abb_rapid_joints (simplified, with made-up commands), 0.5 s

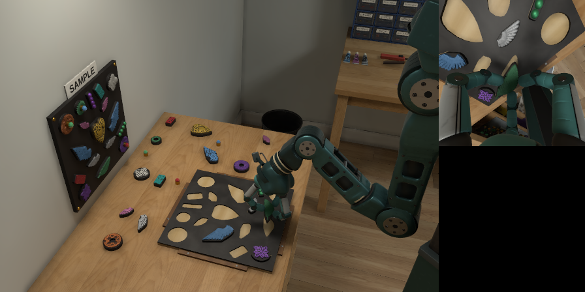R joints -31 -10 137 15 -89 162, 299 166 62, 0 0 -100, -58 -81 -1, 29, tips 0 -25 136, 19 11 136, -19 11 135. Torso joints 670. Base. Camera -316 722 906, 67 -43 -61, -54 -84 0
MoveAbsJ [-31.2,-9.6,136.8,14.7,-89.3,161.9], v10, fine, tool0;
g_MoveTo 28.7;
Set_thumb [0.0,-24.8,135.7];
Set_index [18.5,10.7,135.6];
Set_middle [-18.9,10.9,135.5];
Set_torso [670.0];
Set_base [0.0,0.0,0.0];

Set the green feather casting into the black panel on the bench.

MoveAbsJ [-31.5,-12.2,131.9,14.9,-82.1,159.8], v60, fine, tool0;
g_MoveTo 14.0;
Set_thumb [0.0,-17.8,131.7];
Set_index [17.0,5.7,133.6];
Set_middle [-16.8,4.9,133.1];
